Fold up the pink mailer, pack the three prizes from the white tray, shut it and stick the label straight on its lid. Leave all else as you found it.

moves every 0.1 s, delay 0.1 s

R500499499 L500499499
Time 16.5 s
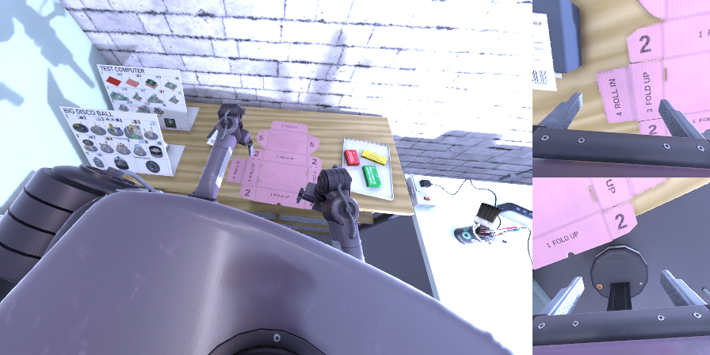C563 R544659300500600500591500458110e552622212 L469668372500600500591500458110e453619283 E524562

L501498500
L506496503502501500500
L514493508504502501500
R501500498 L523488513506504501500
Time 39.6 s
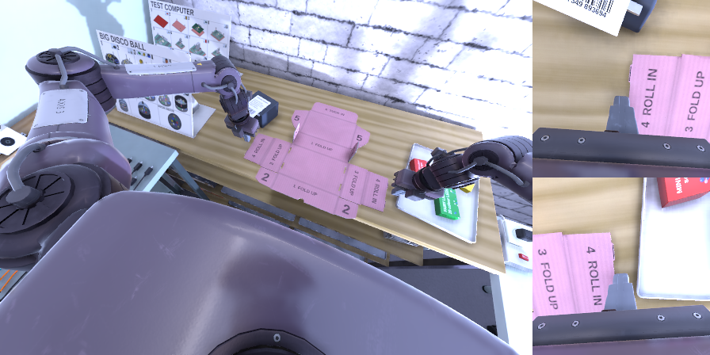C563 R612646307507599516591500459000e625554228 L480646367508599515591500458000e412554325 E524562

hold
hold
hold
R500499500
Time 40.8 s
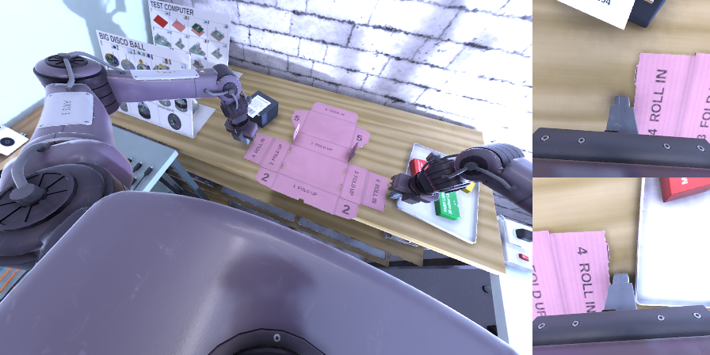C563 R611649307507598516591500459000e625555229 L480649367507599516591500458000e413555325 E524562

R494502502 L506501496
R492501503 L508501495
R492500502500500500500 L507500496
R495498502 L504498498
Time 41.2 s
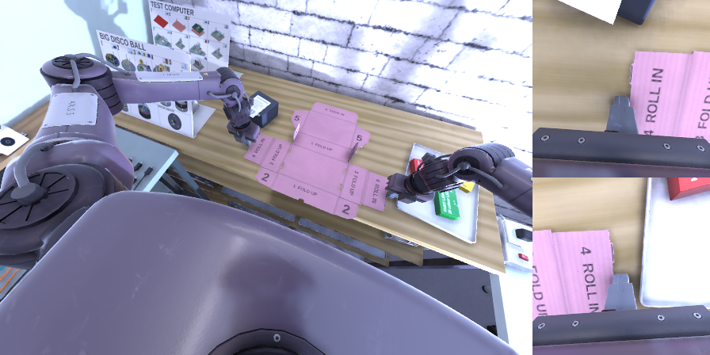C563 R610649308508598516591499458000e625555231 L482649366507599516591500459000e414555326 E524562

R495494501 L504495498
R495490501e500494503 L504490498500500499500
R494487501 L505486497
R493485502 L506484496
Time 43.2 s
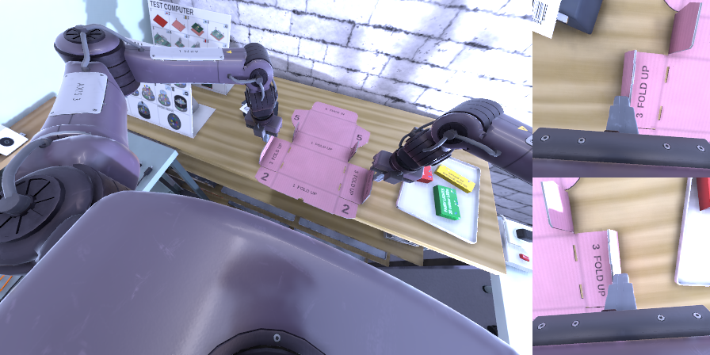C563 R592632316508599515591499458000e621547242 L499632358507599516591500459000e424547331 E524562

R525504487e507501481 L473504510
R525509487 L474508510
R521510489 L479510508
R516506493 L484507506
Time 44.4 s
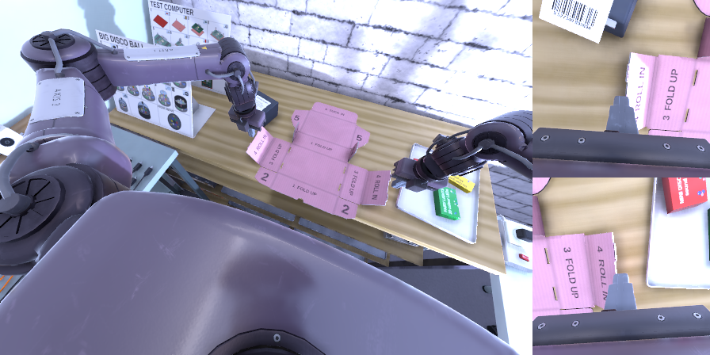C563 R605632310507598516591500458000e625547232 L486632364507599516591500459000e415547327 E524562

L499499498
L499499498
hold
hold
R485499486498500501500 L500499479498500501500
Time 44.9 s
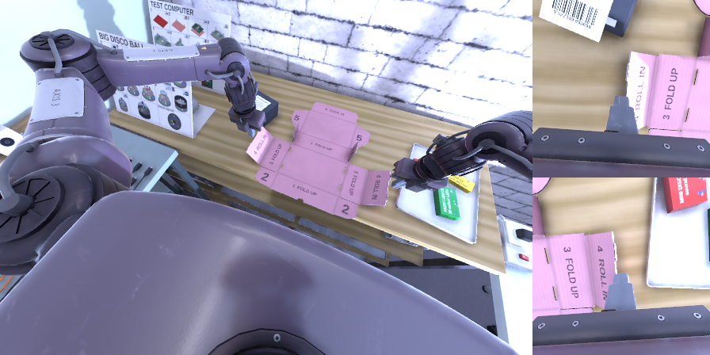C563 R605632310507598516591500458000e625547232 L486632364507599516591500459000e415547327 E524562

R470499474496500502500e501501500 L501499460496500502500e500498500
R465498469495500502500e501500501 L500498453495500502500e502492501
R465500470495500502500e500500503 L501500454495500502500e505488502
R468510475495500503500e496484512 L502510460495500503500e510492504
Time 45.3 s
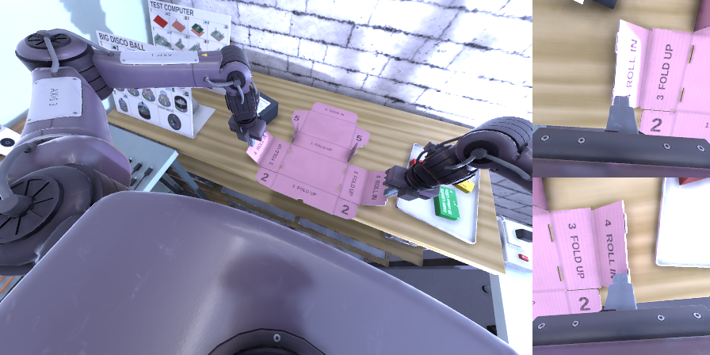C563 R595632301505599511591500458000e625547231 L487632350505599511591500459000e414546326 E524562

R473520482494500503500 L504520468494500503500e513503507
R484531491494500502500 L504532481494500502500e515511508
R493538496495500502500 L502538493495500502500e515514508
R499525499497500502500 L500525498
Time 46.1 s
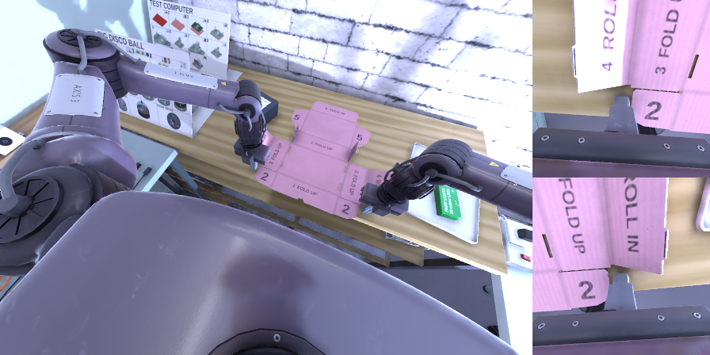C563 R583646293500600500591500458000e623547239 L488646336500600500591500459000e421547330 E524562

R498508500501500500500 L501509500
R497508501 L503507499
R496504502 L504503497
R493501502 L505501496
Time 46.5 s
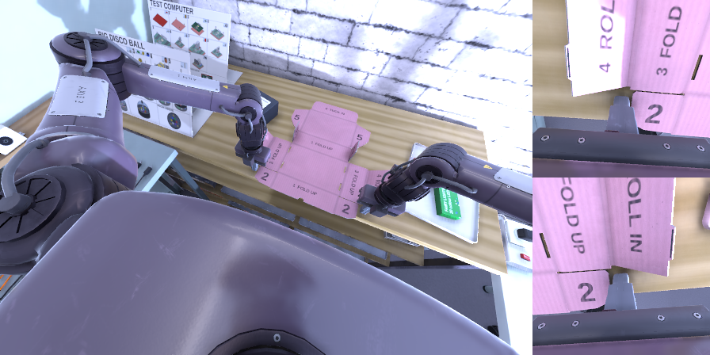C563 R582649294500600500591500458000e622549240 L489649336500600500591500459000e423549330 E524562

R491500502 L507501495
R493499502 L506500497
R495498502 L506498497
R495494502 L506494497
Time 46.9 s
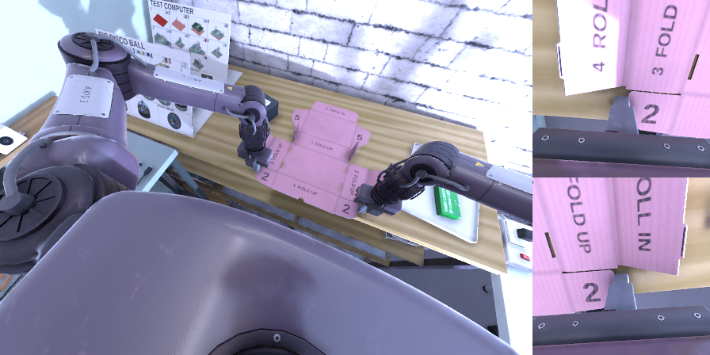C563 R581649294501600500591499458000e622549242 L490649335499600500591501459000e425549331 E524562

R494490502 L506490497
R493486502 L506487496
R492485502e500492502 L506485495
R492485503 L507484496
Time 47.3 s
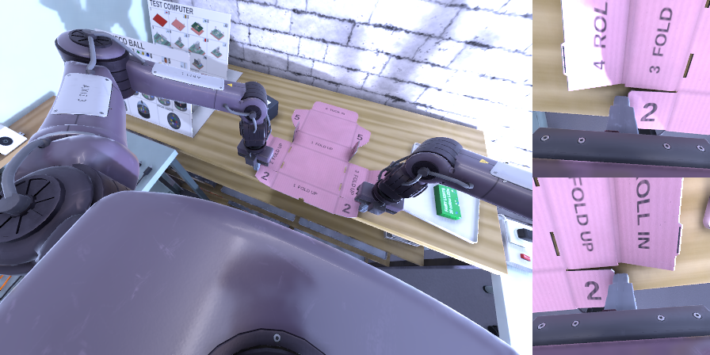C563 R580645294502600500591498458000e621547242 L491645335498600501591502459000e424547331 E524562

R492486503 L508486496
R493491502 L506492497
hold
hold
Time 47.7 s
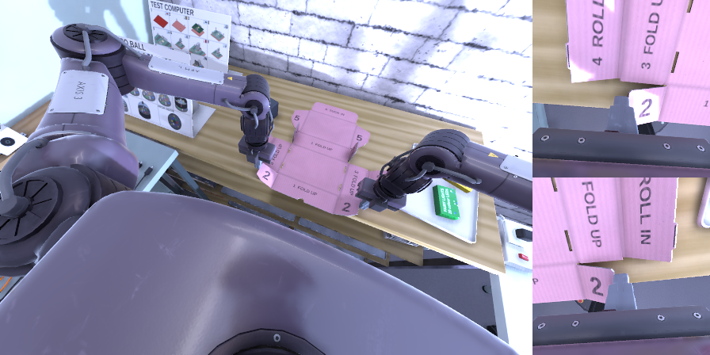C563 R579641295501600500591499458000e621546242 L492641335499600501591501459000e425546331 E524562

hold
R501503498 L498503500
R506508496 L494508502
R508517496 L492516503
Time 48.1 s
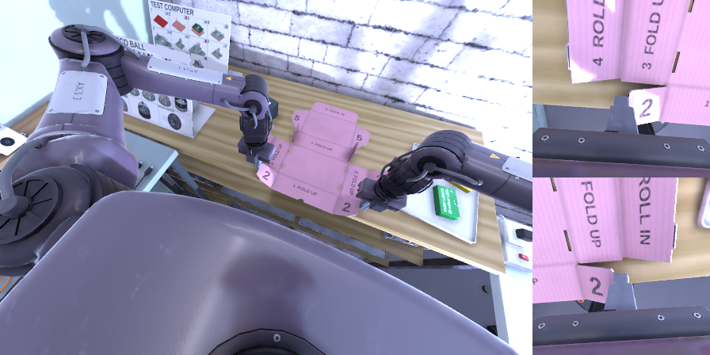C563 R579642295500600500591500458000e622546242 L492642335500600500591500459000e424546331 E524562

R506522496 L492522502
R500516498 L498516499
R495505501 L504505497
R495495502 L505495497
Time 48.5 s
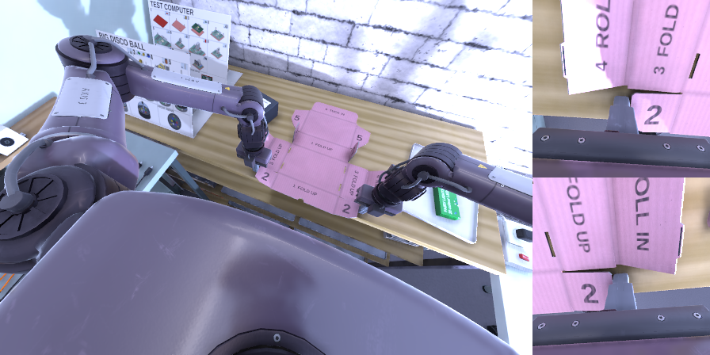C563 R580649294500600500591500459000e622550241 L490649335500600500591500459000e423550330 E524562

R496489501 L504489497
R495484501 L505485497
R493482502e499491505 L506482497
R490482503e497490508 L509481495e503495502
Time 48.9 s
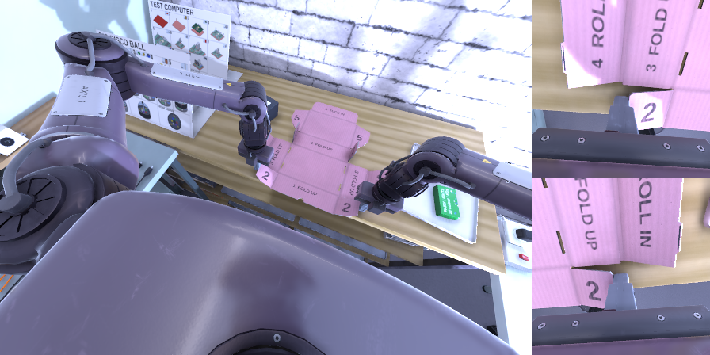C563 R579644295500600500591500458000e622547242 L492644335500600500591500459000e424548331 E524562

R487481505 L513481493
R482482507500500501500 L517482491500500499500e514490504
R478484509501500503500 L522483489499500497500
R475488510502500504500 L526488488498500496500
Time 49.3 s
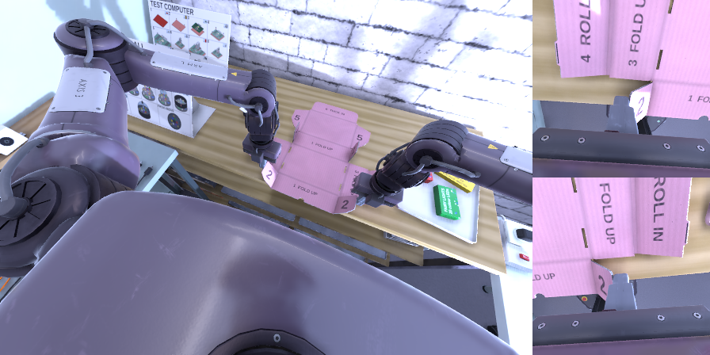C563 R572635298498600501591502458000e620544246 L499635331502600499591498459000e428544332 E524562

R474492511503500505500e492498513 L527492488498500495500
R473500510502500506500 L525500487498500494500
R475506510502500505500 L523506488498500495500
R479512509502500504500 L520512490498500496500
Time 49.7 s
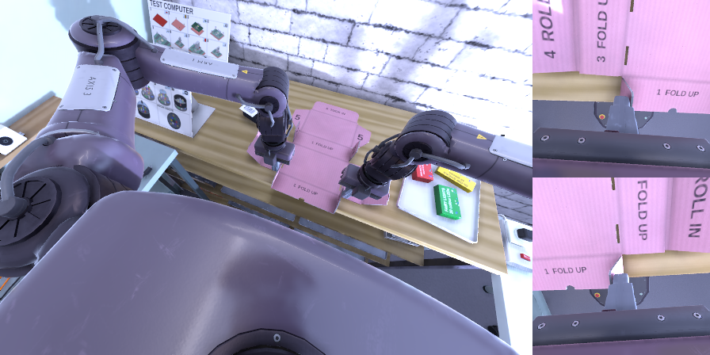C563 R561635303491600504590510458000e617545251 L511635326509600496591490459000e434546334 E524562

R482516507502500504500 L518516491498500496500
R486519505 L513520493
R491520503 L508520495e513507502
R495518501e495508507 L505518497e509506501
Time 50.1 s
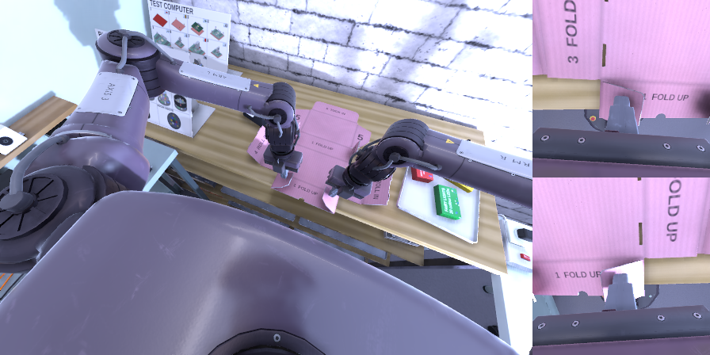C563 R554642306488599506590514459000e614550255 L517643323512599494590486459000e439550335 E524562

R498515500 L502515498
R499514499 L500513498
R499512499 L499512499
R499511499 L499511499
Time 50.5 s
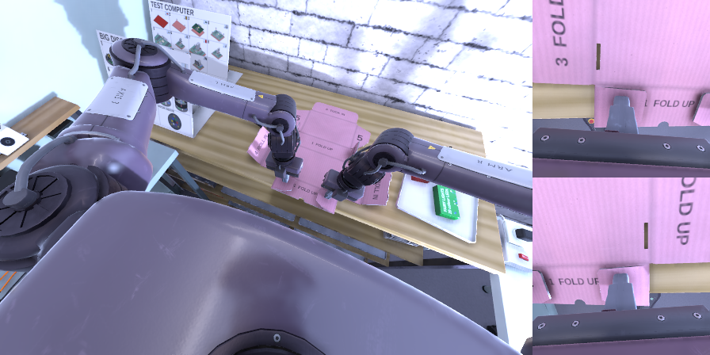C563 R554648308488599507590514458000e614553258 L518648324513599495590486459000e441553336 E524562

hold
hold
hold
hold
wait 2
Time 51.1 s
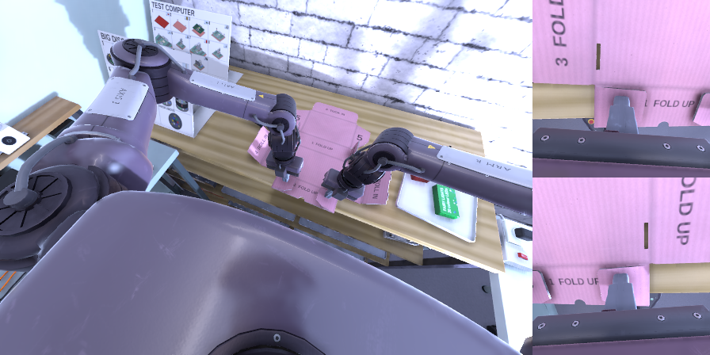C562 R554648308488599506590514458000e614553258 L518648325513599495590486459000e441553336 E524562

R500501498500487499500 L498500500501511501500
R501492498501475498540 L498489501502522501500
R501482497501472497540e498482504 L499478502502525501500
R500474496501472497540e497476505 L499471500503526501500
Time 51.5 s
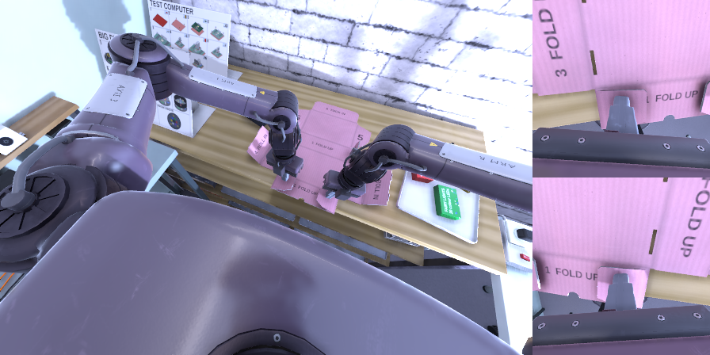C563 R554644306489599503598512486003e612548257 L517643324510599493577488437000e441549334 E524562

R499474495501471497540 L499472500503526501500
R500476496501472497540 L503475504502525501540e511481500
R501477498501472497540 L509482510502525501540e517481500
R503478499501472497540 L514489515502525501540
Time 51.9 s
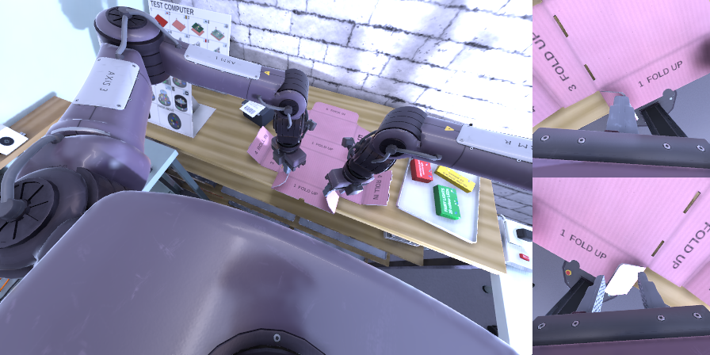C563 R555633306492600501595507530061e612539259 L519632327506600494546492412000e445540335 E524562

R504478497501472497533e496476500 L518494516502525501540
R506480494501472498500e496472497 L519497515503525501540
R510486490501472497500e500479493 L519497515503525501540
R513494487501472497500e504490491 L519499515503525501540
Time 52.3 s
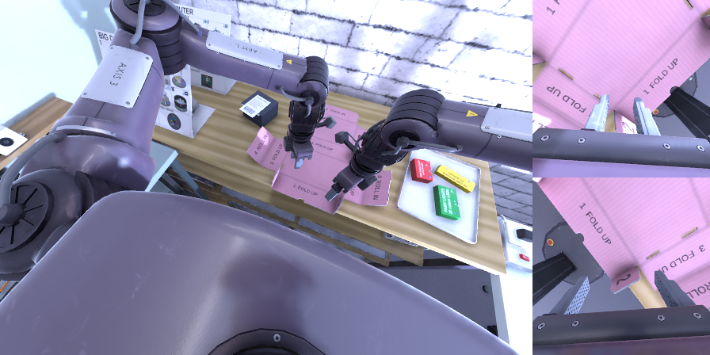C563 R558625303496600500574503568094e611529256 L528631334503600496509495401049e456536334 E524562

R513506489501472497500e503498495 L519502514503525501540
R510515493501474497500e501502500 L520505513503526500532
R505520496500482498500e500508504 L518511508502526500500
R500522498500491499500e500514506 L516516503502523501500
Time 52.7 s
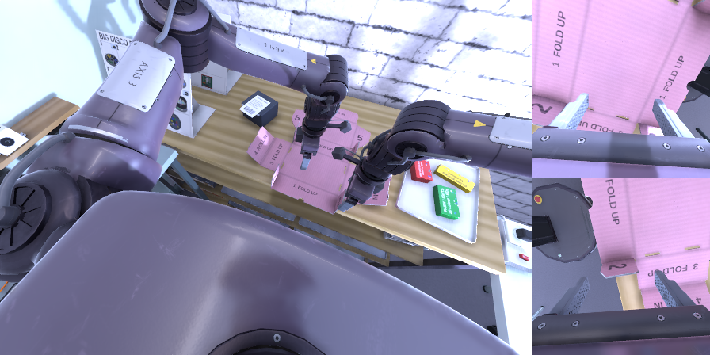C563 R562629300500600501546500589094e612529255 L535633340501600499475499403095e465535333 E524562

R499523499500496500500 L515519499502514500500
R499523499500499500500 L514520497
R499522499 L513521496
R499520499 L511519496
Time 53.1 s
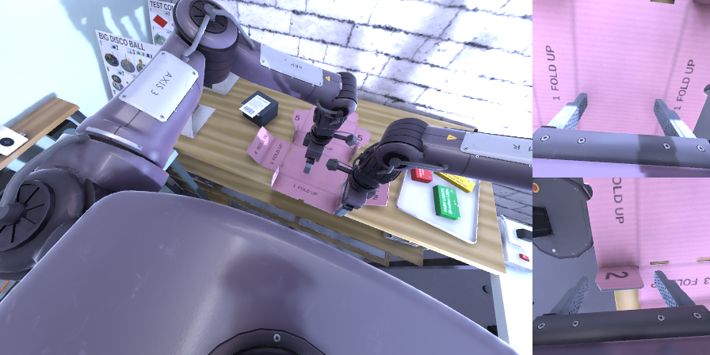C563 R562641300500600500541500591094e611536258 L543643339500600500459500409095e476540330 E524562

R499512500 L507511498500500500500
L502503499
R499499499
hold
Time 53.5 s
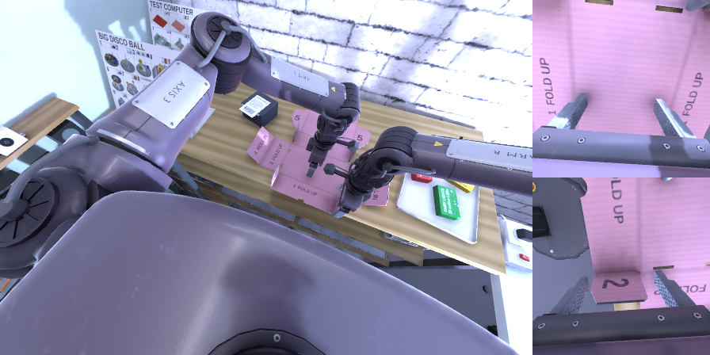C563 R562644300500600500541500591094e611538258 L545646338500600500458500409095e479543329 E524562

hold
hold
L498500500
R500499500 L498500501
R499499500
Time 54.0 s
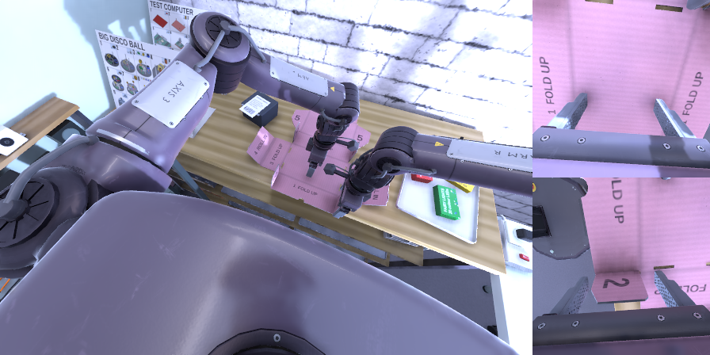C563 R562644300500600500541500591094e611538258 L545646339500600500459500409095e479543329 E524562

hold
hold
hold
R500500500 L499504498
R500501502 L498508497
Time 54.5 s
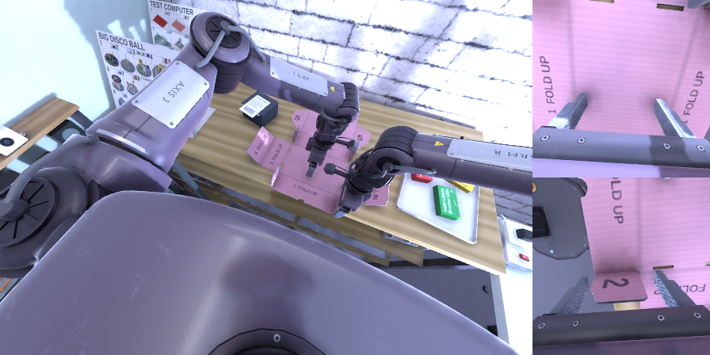C563 R562644300500600500541500591094e611538259 L545647339500600500459500409095e479543329 E524562

R500501502 L498510497
R500500502 L499510498
R500500502 L499511499
R501499503 L499516499
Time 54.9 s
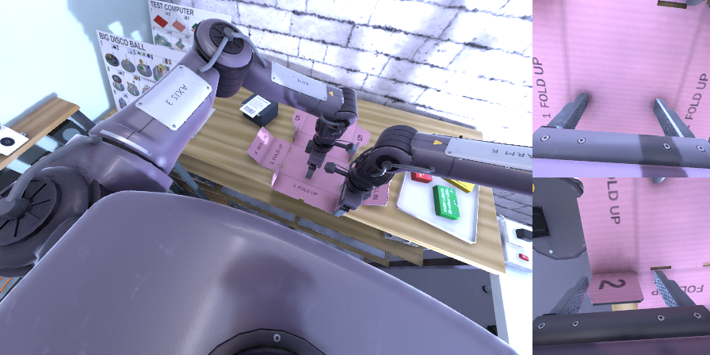C563 R563644302500600500542500591094e611539259 L545649339500600500459500409095e480545330 E524562

R502491505
R504483508
R505480511
R506480514
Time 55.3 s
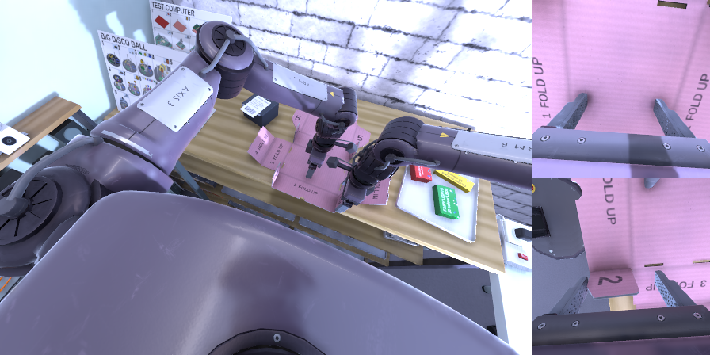C562 R564639305500600500541500591094e612536260 L546649340500600500459500409095e481545330 E524562

R507481517
R509482521e494487503
R511485525
R512489528
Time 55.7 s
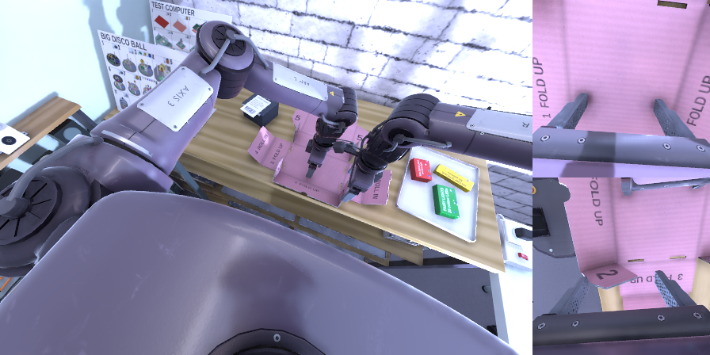C562 R568631313500600500541500591095e610531261 L546649340500600500459500409095e481545330 E524562

R513495529
R513500528
R512504526
R511507523
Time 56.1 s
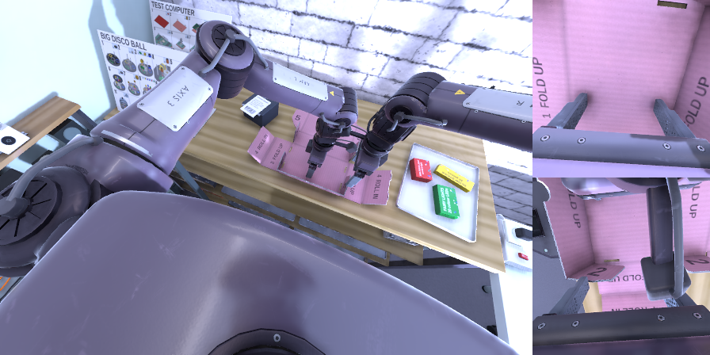C562 R573630324500600499541501591094e606532265 L546649340500600500459500409095e481545330 E524562

R507510516
R503511509
R500509504
hold
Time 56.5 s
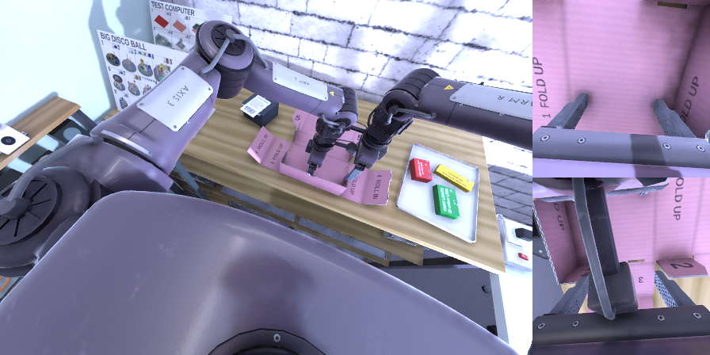C562 R575632329500600500541500591093e604533268 L546649340500600500459500409095e481545330 E524562

hold
L499516499
L499513499500500500460
L499495499500500500460
L499472500500500500460e495482501
L500452500e491470501
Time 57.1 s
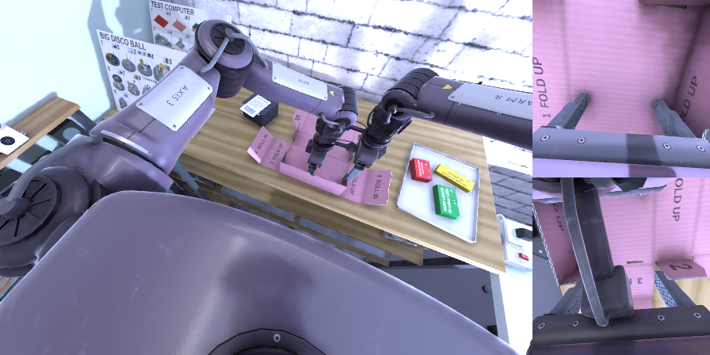C563 R574632329499600499541501591094e603533267 L545646339499600500458500409095e478541329 E524562

L498447495500500500460e493470499
L492458483500500500463
L487471471
L482488462
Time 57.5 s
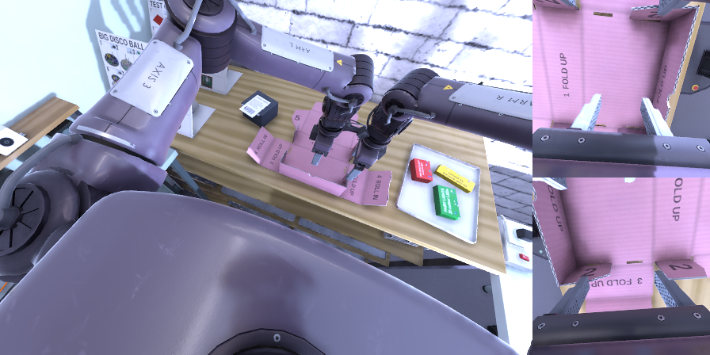C563 R574632328499600500541501591093e603533267 L543627334500600500459501409054e472531330 E524562

L481504460
L487525472
L494539487500500500460e506520502
L498530496
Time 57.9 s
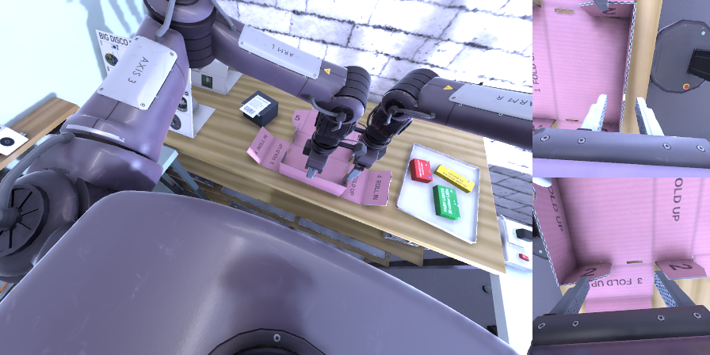C563 R574632328500600500541501591093e603533267 L537632321500600500459500409034e470536332 E524562

L500512499
L499505499
R500502498 L498505498
R505491508
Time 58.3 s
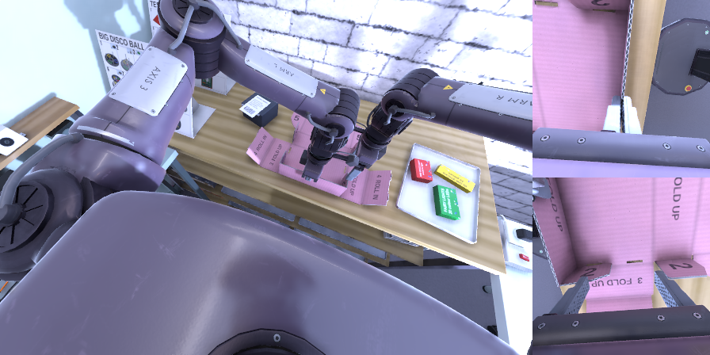C563 R574632328499600499541501591093e603533267 L537637320500600501459501409003e470537332 E524562

R512479521
R517481535 L499505500
R518493542e470502524
R516511537
